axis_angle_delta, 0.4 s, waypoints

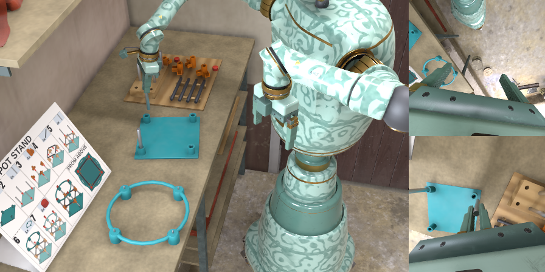R 479 -371 148, 18 0 -98, -3 -100 0, 12. L 313 253 379, 0 0 -100, -23 97 0, 110. Base. Camera 807 1109 1228, -26 -71 -66, -93 37 -4

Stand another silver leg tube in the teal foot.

right position: 0.3 0.5 -0.2; rotation: 0.97 -0.18 0.13 0.1; gripper: 0.0
left position: 0.0 0.0 0.1
base: 0.0 0.0 0.0
